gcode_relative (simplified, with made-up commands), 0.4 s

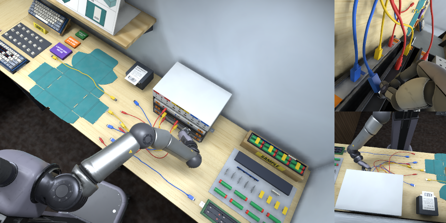R 536 -432 83, 83 -21 -52, 23 97 -3, 0, tips 23 47 97, 15 37 100, 6 37 54, -8 36 48. Base. Camera 81 -431 1130, 44 12 -89, 36 -93 5

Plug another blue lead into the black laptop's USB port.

G91 G1 X-2.1 Y0.4 Z0.5
M100 (thumb) 0.6 3.3 -0.6
M100 (index) 1.4 -5.6 -1.1
